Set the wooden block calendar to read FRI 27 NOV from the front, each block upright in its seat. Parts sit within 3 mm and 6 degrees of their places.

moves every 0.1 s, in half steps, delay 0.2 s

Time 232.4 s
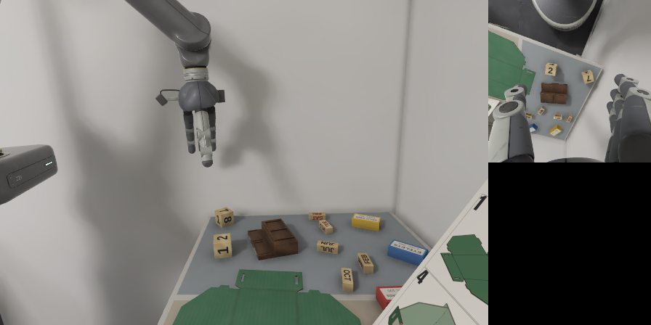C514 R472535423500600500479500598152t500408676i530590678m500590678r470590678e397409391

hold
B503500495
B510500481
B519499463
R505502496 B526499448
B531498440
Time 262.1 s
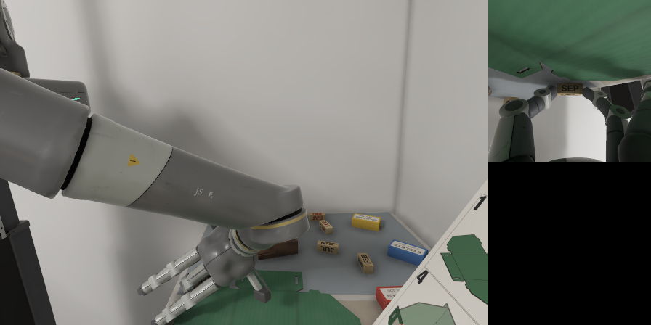C514 R474593376449571549429497429045t500466676i530626656m500534679r470626656e434493302

R500502500
hold
Rt500499500m500496499
R500502500498500499500t500499500m500499500
R500500500497500498500t500499500m500501500
Rt500499500m500503500
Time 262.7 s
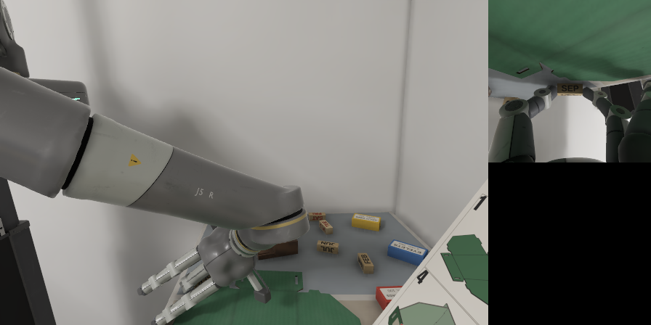C514 R474593376449571549429497429045t500465676i530626656m500534679r470626656e435493302

Rt500497500m500504500
Rt500493500m500507500
R500498500t500493500i500499501m500506499r500499501
Rm500504499
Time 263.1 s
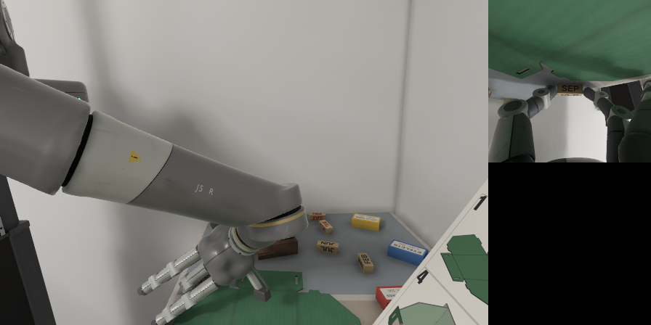C514 R474593376449572548429497429050t500463676i530626656m500537679r470626656e435493302

R497494501498500496500m500501499
R496486502492500490500
R496482502481500481500m500499500
R492484505469500471500
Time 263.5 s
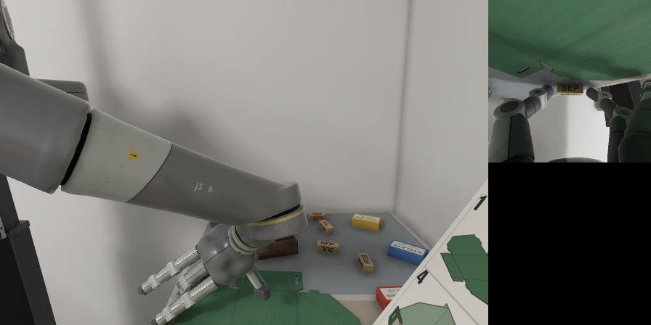C514 R473593376450573547429497429062t500457676i530625656m500542678r470625656e434492301

R490486508463502465500e495434478
R489486510459502460500e504430486
R487488509460500458500e521430501
R490490508462500459500e534438514
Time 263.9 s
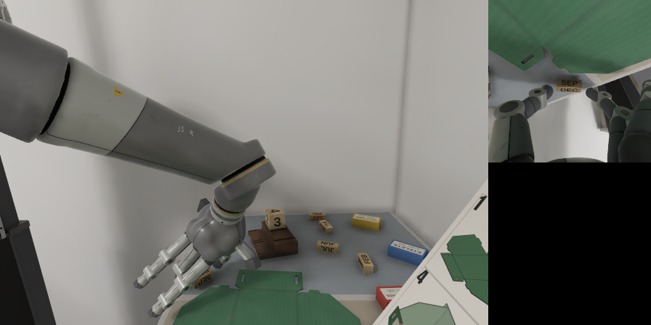C514 R472590376466589530428497430061t500457676i530625656m500541678r470625657e433480296

R493494507467500467500e542462527
R497498505480500480500e533480523
R500502504490500489500
hold
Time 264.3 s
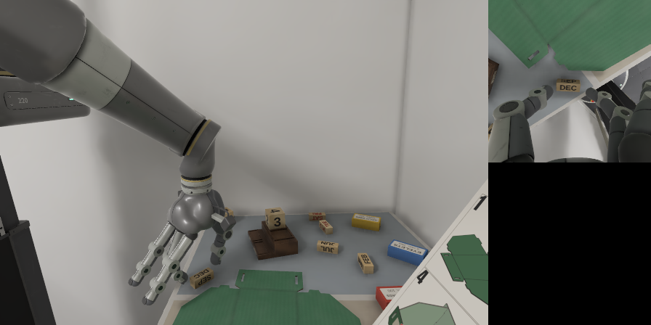C514 R471588378494600503427498431061t500457676i530625656m500541678r470625657e439468299

hold
hold
hold
hold
R501508498500502500500
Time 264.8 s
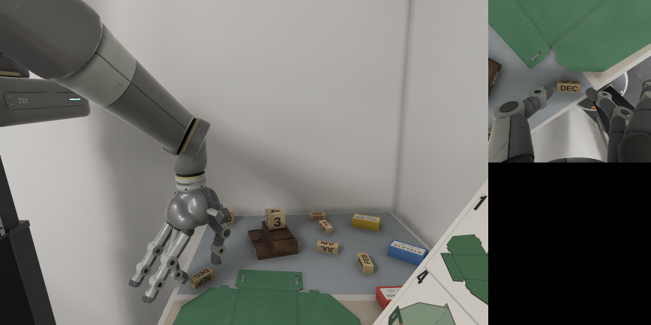C514 R471588378499600499427498431061t500457676i530625656m500541678r470625657e442467300

R499516497
R499518497500502500500
R500516500500502500500e499518502
R500512500e497518501
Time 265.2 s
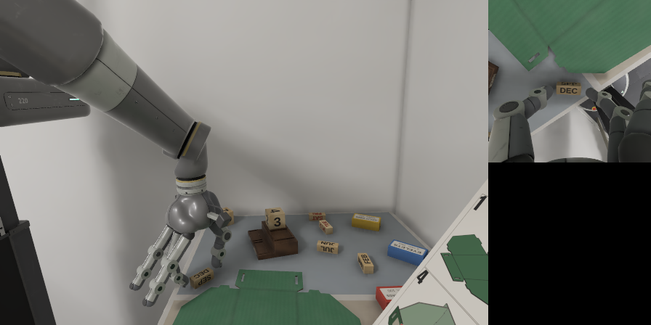C514 R471590378499600499427498432061t500457676i530625656m500541678r470625657e442468300

R500506500
hold
R500500500
hold
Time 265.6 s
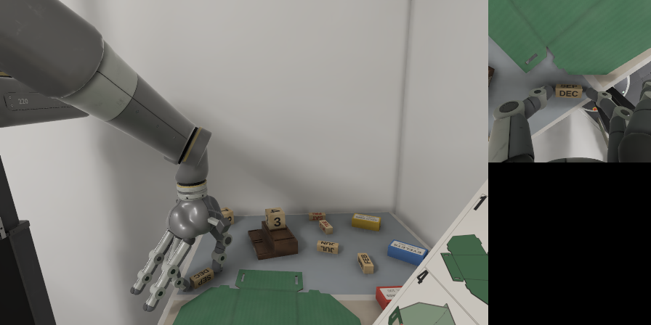C514 R471592378499600499426498433061t500457676i530625656m500541678r470625657e441471300

hold
Rt500509500i500501499m500491500r500501499
hold
Rm500491500
Rm500491500
Rt500503500m500491500
Rt500505500m500490499
Rt500507499m500488497
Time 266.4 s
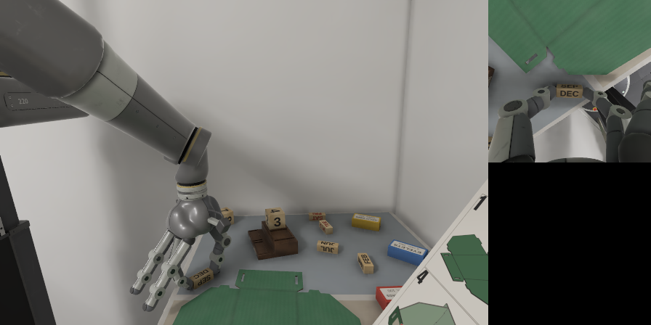C514 R471592378499600499426498433046t500463676i530626656m500533679r470626656e441471300

Rt500509498m500488497
Rt500511497
Rt500512497m500488497
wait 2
R509486508500492500500
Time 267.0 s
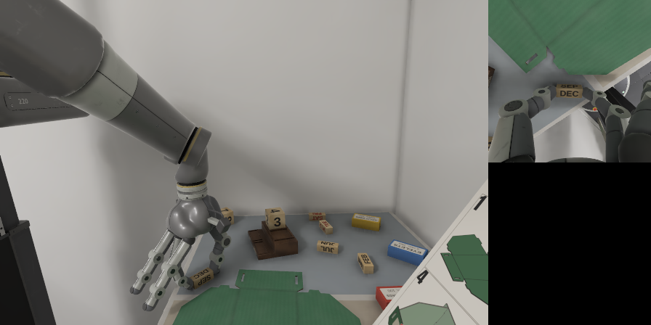C514 R471592378499600499426498433045t500464676i530626656m500532679r470626656e441471300

R522472517501482503500
R545466534501462506500e539478532
R567466550501444506500e552486548
R580468561500434507500e563494564
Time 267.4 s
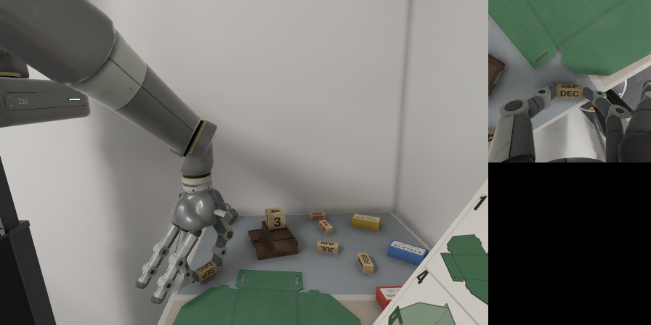C514 R474588380498600499433498425045t500465676i530626656m500533679r470626656e444468302

R586472567499428509500e563506572
R586474567499428509500e560510577
R580478563500432507500e553512577
R565494551498444506500e541518566
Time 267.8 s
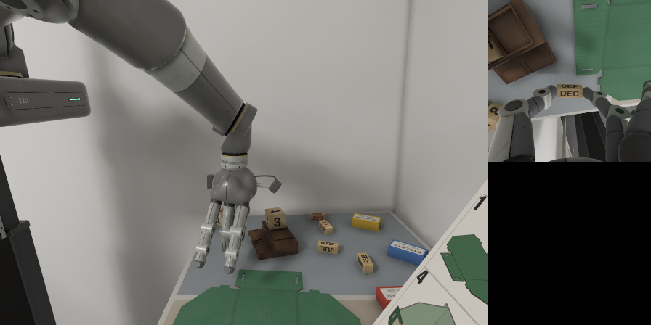C514 R492582394492600496479495402045t500465676i530626656m500533679r470626656e457467315

R546512536498458503500
R526530519500478500500
R508536505501492498500
R501528498
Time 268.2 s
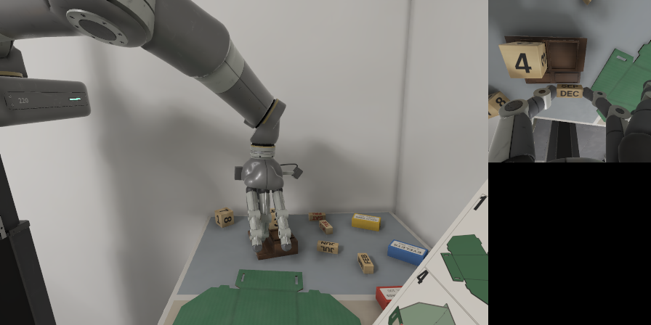C514 R505582404490599492518494402045t500465676i530626656m500533679r470626656e467471331

R498518499
hold
hold
hold
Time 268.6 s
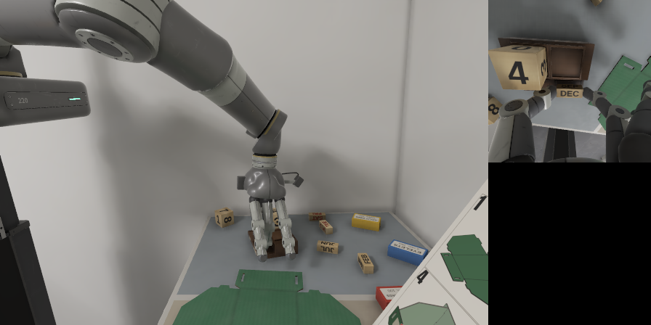C514 R505587404490599492519494402045t500465676i530626656m500533679r470626656e467475333

hold
hold
R502504501498502503500
R503506502497504508500
R502506504
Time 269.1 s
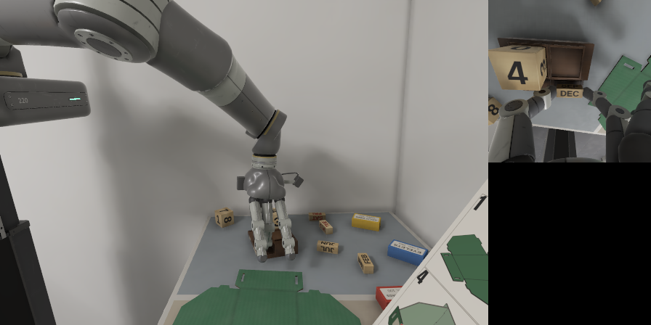C514 R505587404491599492519494402045t500465676i530626656m500533679r470626656e467475333

R502504501
R499502502
hold
R499502502504500493500e490508482
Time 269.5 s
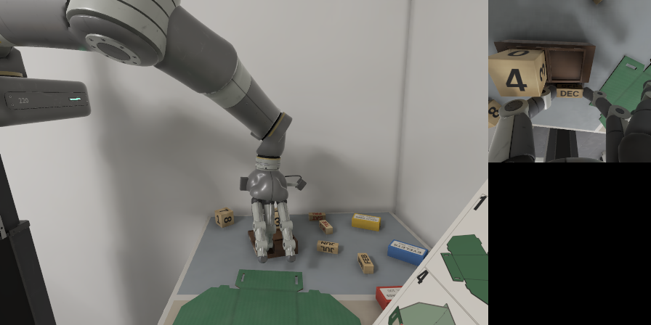C514 R506589404487599491518494402045t500465676i530626656m500533679r470626656e468476335

R497504498509500487500e480510464
R494502494510500485500
R496502495508500488500
hold
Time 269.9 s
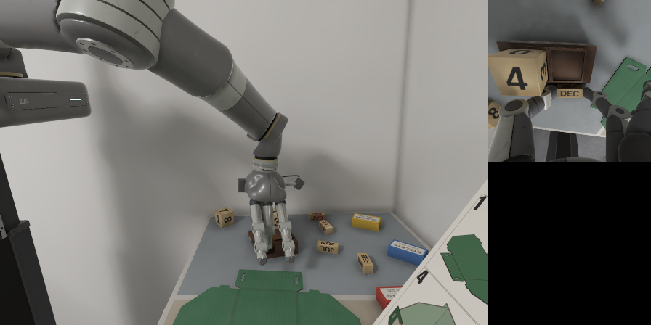C514 R506589404492599494518496402045t500465676i530626656m500533679r470626656e466477332

R500500500
hold
hold
R500500500499500497500t500501500m500496499
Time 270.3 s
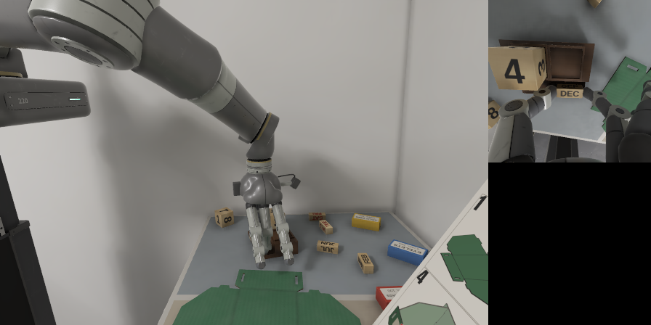C514 R505589404497600497517498402045t500465676i530626656m500533679r470626656e464477328

Rt500501500m500499500
R500500500501500498500t500499500m500501500
Rt500498500m500503500
R498498499t500496500m500504500
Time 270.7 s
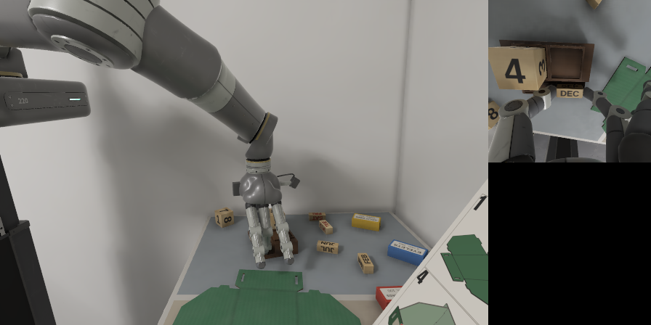C514 R505589404498600497517497402046t500464676i530626656m500534679r470626656e464477328

Rt500492499m500508499
R500498500t500489500i500499501m500509499r500499501
R499496502t500493500
R497482505499504502500m500503499
